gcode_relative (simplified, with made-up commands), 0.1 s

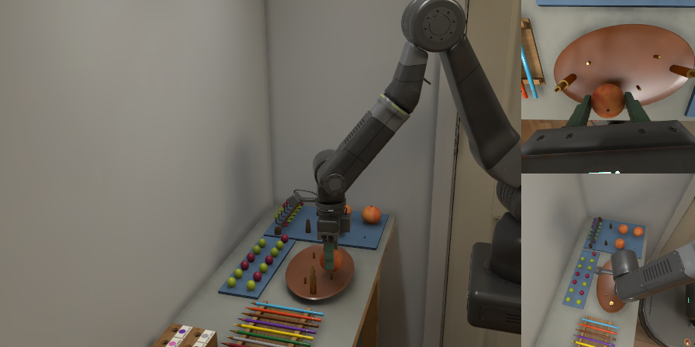R 478 88 68, 0 0 -100, 11 -99 0, 55. Camera 183 1209 703, 36 -87 -34, -93 -37 -5

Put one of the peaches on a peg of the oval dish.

G91 G1 X-0.6 Y-0.4 Z-1.9 A0.0 B0.0 C0.0 S50.0
